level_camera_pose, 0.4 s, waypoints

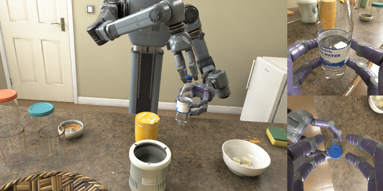R 208 306 880, 38 92 -11, -21 -3 -98, 41, tips 22 -30 176, 22 30 176, -22 31 176, -22 -31 176. L 210 451 890, -70 28 -66, -69 0 73, 54, tips 22 35 175, 22 -39 175, -22 -35 175, -22 32 175. Camera 530, 3 42 91, 100 -6 0
R552577470538592489479497402041t500500500i500500500m500500500r500500500 L553613472430528434431500573054t500500500i500500500m500500500r500500500

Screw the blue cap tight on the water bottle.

R548578471516599497492498400041 L553613472430528434431500573040t500480494i500528492m500529491r500472491
